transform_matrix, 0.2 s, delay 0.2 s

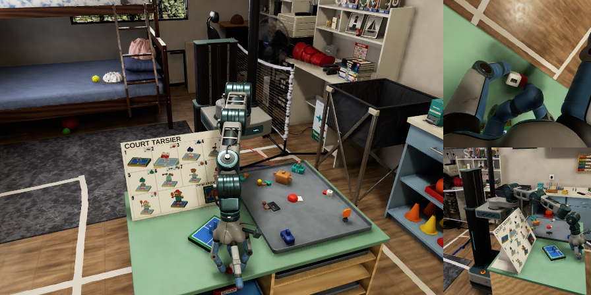R 791 -242 23, 28 -4 -96, -17 -99 -1, 38, tips 0 -27 163, 124 0 137, 0 31 162, 24 0 98. Base. Camera 1481 -499 839, -84 27 -47, 31 95 0
matrix: 0.946 -0.172 0.276 0.791 -0.168 -0.985 -0.040 -0.242 0.279 -0.009 -0.960 0.023; gripper: 0.038; thumb: 0.000 -0.027 0.163; index: 0.124 0.000 0.137; middle: 0.000 0.031 0.162; ring: 0.024 0.000 0.098
base: 0.000 0.000 0.000

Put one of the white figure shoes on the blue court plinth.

matrix: 0.945 -0.039 0.324 0.775 -0.013 -0.996 -0.083 -0.246 0.326 0.075 -0.942 0.068; gripper: 0.023; thumb: 0.000 -0.022 0.163; middle: 0.000 0.026 0.161; ring: 0.023 0.000 0.098
